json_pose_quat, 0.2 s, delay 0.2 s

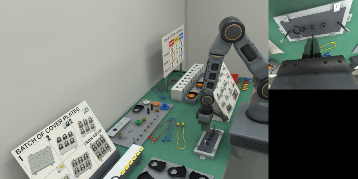R 311 92 93, 0 0 -100, -1 100 0, 5. Base. Camera 11 1154 878, 51 -74 -44, -85 -52 -11
{"arm": {"position": [0.311, 0.092, 0.093], "rotation": [0.001, -0.004, 1.000, 0.000], "gripper": 0.005}, "base": [0.000, 0.000, 0.000]}

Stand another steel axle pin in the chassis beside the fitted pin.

{"arm": {"gripper": 0.000}, "base": [-0.014, 0.000, 0.000]}
